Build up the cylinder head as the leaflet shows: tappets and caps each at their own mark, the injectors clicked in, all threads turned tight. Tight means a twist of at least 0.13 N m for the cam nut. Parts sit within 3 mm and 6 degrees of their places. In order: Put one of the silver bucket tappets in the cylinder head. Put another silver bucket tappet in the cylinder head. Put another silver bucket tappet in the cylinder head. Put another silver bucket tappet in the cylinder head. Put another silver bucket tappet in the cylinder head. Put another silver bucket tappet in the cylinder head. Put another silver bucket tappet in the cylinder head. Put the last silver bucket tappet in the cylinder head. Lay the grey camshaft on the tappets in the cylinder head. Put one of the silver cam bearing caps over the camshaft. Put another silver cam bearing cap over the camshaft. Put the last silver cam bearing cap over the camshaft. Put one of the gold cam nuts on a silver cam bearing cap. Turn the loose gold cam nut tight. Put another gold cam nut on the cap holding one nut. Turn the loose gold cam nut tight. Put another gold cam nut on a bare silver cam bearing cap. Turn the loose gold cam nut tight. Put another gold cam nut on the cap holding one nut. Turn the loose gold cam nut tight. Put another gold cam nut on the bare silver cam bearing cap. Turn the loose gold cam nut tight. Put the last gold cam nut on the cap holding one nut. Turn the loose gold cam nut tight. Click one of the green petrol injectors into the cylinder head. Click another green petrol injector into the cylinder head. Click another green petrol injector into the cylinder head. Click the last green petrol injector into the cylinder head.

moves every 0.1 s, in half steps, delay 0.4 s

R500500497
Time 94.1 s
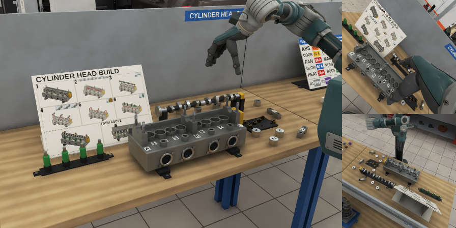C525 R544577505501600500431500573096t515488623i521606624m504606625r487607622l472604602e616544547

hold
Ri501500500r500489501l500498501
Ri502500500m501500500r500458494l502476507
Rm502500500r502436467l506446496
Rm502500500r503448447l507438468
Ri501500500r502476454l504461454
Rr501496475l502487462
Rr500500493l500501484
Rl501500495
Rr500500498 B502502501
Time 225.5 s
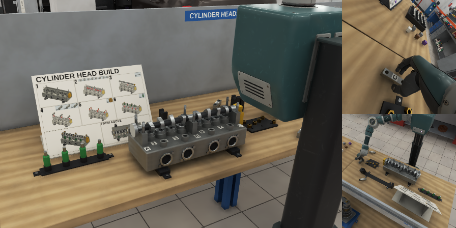C525 R629656602500600500593500538037t515521625i524573625m506573625r490540566l479539560e635555534

Rt500506500i500495500m500495500
Rt500506500i500495500
Rt500505500i500495500m500495500
Rt500505500i500495500m500495500
Rt500504500i500495500m500495500
Rt500504500i500495500m500495500
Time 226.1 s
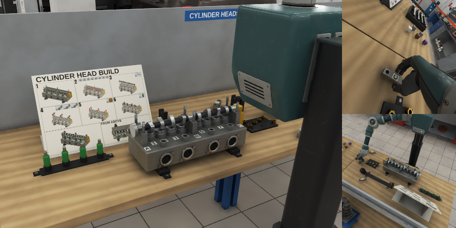C525 R629657602500600500593500538029t515525625i524569625m506570625r490540566l479539560e635555534

Rt500505500i500495500m500495500
Rt500501500i500499500m500499500
Rt500509497i499496498m500497498r500500499l500500499
Rt501518494i498492497m499493497r500500497l501500497
Rt502524491i498489496m499490495
R499494496t502522492r500500497
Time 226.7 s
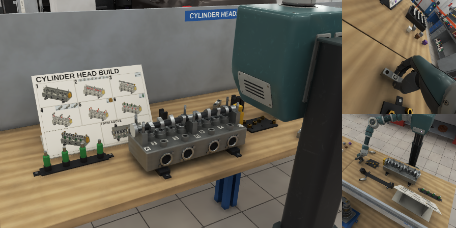C525 R629657602500600500593500538017t515530625i524562626m506562626r490540566l479539560e635555534

R497482494i499488496m500489495r500500497l501500497
R492468491
R475452474r500500497
R456444456500498500500r500500497l500500498e520458498
R439440437
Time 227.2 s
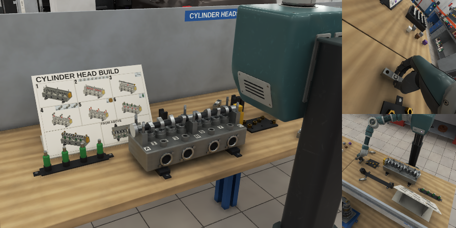C525 R629657602500600500593500538014t515533624i523562625m506562625r490540563l479539557e635555534

R427440428500496500500
R422442425500494500500t503522492r500501498l500501498
R422440425
R422442425500496500500
R422442422499496499500r499501499l500501499
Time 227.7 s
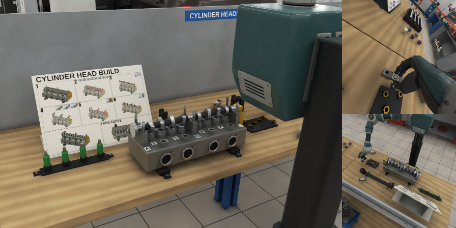C525 R621646594500600500592500538014t515532624i524562625m507562625r490540559l479539553e640547533

R422442422499494499500
R421440424499494501500
R422442422499494501500r500502499l500501500e470478512
R422442422e460478516
R422442422499496499500e448478518
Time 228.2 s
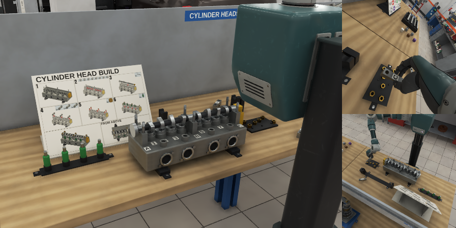C525 R602631576500600501591499542014t515532624i524562625m507562625r490541557l479540552e642540532

R422444425499496499500
R426446430500496500500
R434454435499496501500e446474512
R447470446e443468509
R460490458e449478507
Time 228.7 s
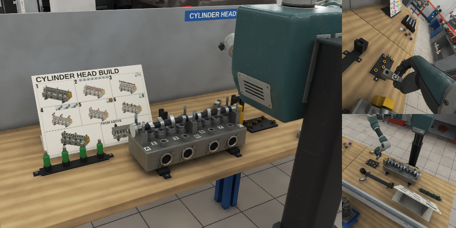C525 R580615556501600501589499546014t515532624i524562625m507562625r490543556l478542551e633535536

R475506474
R489514488
R499512496
hold
hold
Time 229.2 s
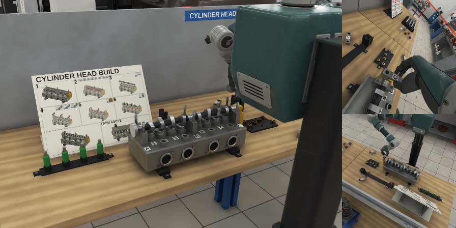C525 R566608543500600501588500548014t515532624i524562625m507562625r490543556l478542551e619529539

hold
R497508494
R496518493501500501500
R496526493
R497526494501500501500
R499526496
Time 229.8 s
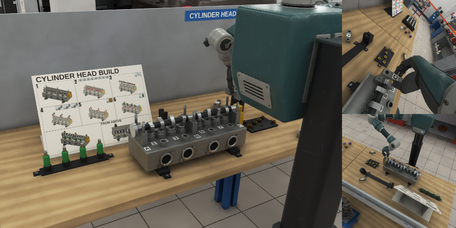C525 R566610542500600500588500548014t515532624i524562625m507562625r490543556l478542551e617530540

R500526497t504522492
R500526497
R499524499
R500522497
R500516497
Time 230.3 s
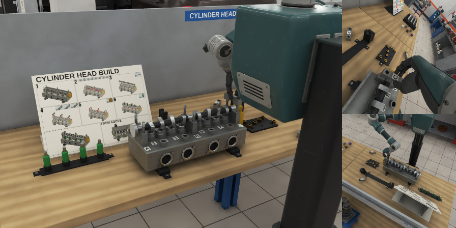C525 R565616542499600501588500548014t515532624i524562625m507562625r490543556l478542551e616533540

R499508496
hold
hold
hold
Rt501512496i499494498m499495498
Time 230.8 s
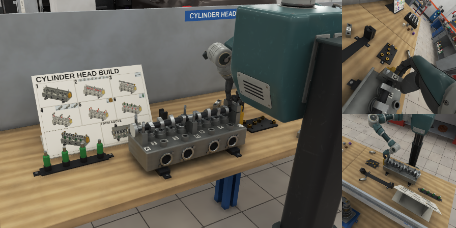C525 R565622542499600501588500548014t516532624i524562625m507562625r490543556l478542551e614537540

Rt500499500i500499500m500499500
R499496499i500501500m500501500
R500492497t500499500i500502500m500502500
R500480497t500499500i500503500m500502500
R503468497t500498500i500503500m500503500
R524462502501504499500t500495500i500504500m500504500r500500503l501498502
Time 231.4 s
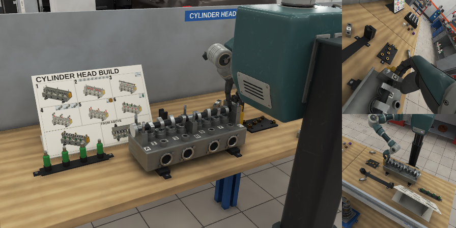C525 R565622541499600501588500548017t516530624i524562625m507562625r490543556l478542551e614537541

R548466507500510500500r500499504l500499502
R572488512500520500500t499497500i499502500r500498507l501498506
R584512517500530500500l500500504
R589528519500536500500m500501500r500500504l500499502e569512480
R586530519500540500500r500500502l500500502e564512478
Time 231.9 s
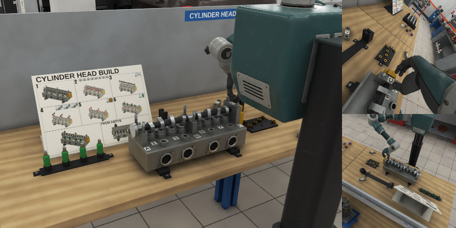C525 R568616542499600501588500547025t516527625i524567625m507567625r490543557l478541552e617534540

R583530516500540500500r500500502e560512477
R583530516499540499500
R584528517499540499500r500500502l500500502
R584528517500540500500r500499501
R586528516500540500500
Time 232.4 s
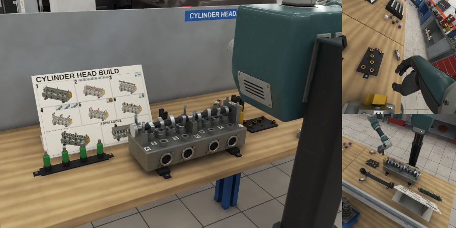C525 R590620547499600501598501520028t515525625i523568625m507568625r490541564l478540557e635535535

R584528517500540500500l501499501
R584528517500540500500
R584528517500540500500
R584528517500540500500
R584528517499538499500
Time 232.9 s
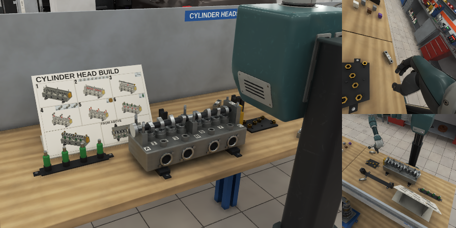C525 R611628551500600501599501485028t515525625i523568625m507568625r490540566l478540559e649539528

R583528516500534500500
R580528516500530500500
R565532514501520499500
R544536509501510499500
R521532502
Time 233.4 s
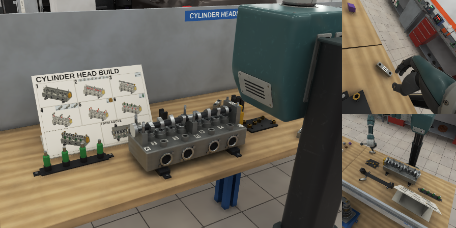C525 R633635556500600500588500452028t515525625i523568625m507568625r490540566l479539560e658542522

R507522499500500500500
R500510497
hold
hold
R497514491t500498500i500503500m500503500
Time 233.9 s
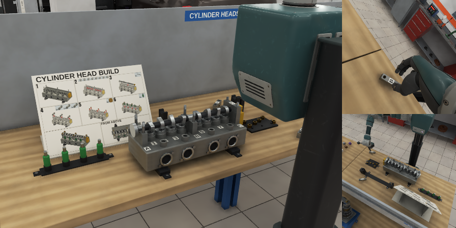C525 R646644559500600500581500442028t515525625i523568625m507568625r490540566l479539560e660544520

R496530487t500496500i500505500m500504500
R496544487
R496548490
R499542493
R499528496
R497512497
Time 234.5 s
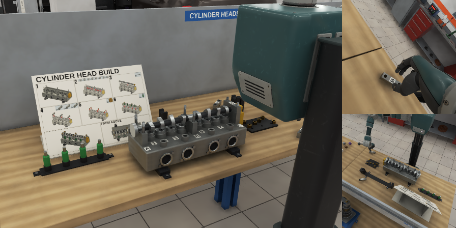C525 R645648558500600500581500442032t515523625i523570625m507571625r490540566l479539560e659546521

R499502496
hold
R500498497
hold
hold
